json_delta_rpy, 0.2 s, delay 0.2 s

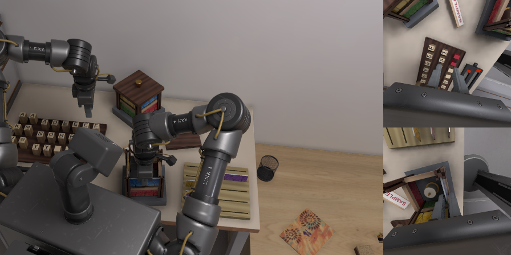R 354 -28 125, 0 0 -100, -90 -43 0, 11. L 490 250 201, 0 0 -100, -90 -43 0, 28. Base. Camera -323 -337 1266, 63 16 -76, 35 -93 10

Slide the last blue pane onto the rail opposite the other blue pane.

{"right": {"position": {"x": 0.4, "y": -1.7, "z": 10.6}, "grip": 0.18}}
